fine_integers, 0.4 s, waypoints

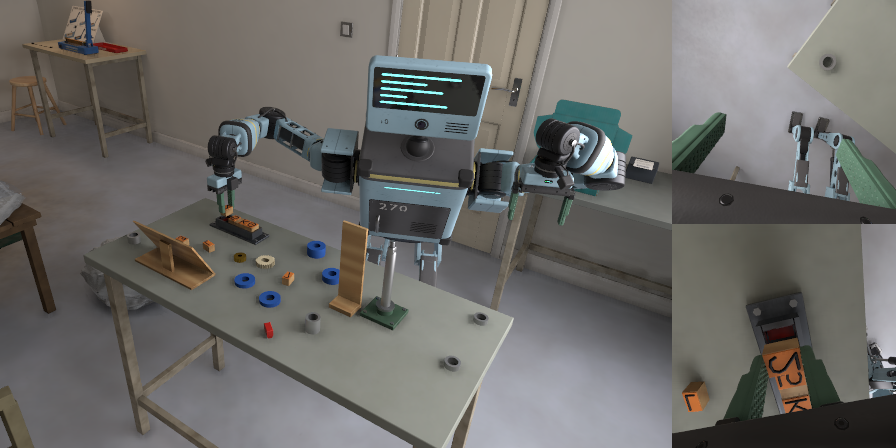R 198 -597 75, -1 0 -100, -91 41 1, 33. L 447 302 287, 0 1 -100, 0 -100 -1, 110. Base. Camera 1619 -45 858, -87 -11 -49, -15 99 5
19840,-59712,7515,17019,-26379,-91,3284,44745,30229,28713,-31354,22,52,11000,0,0,0

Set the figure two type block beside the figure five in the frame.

20245,-58836,5793,17050,-26350,-110,2184,44754,30291,28697,-31416,3,-2,11000,6,9,0
